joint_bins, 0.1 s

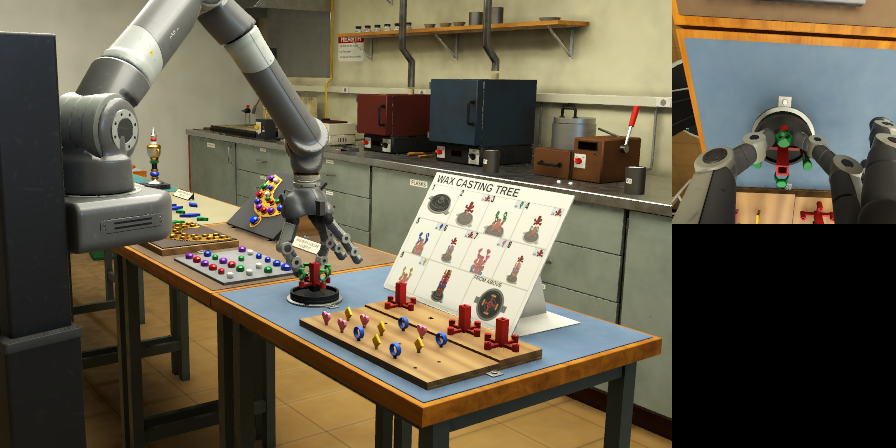R joints -22 43 -24 108 18 40 -18, 576 22 58, -1 -1 -100, 98 -21 0, 21, tips 0 -23 176, 30 114 166, 0 20 178, -30 116 164. Torso joints 832. Base. Camera -616 -1223 480, 71 68 -19, 70 -72 1

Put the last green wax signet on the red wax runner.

128 128 128 128 128 129 128 44 128 128 128 128 128 128 128 128 128 128 128 128 128 128 128 128
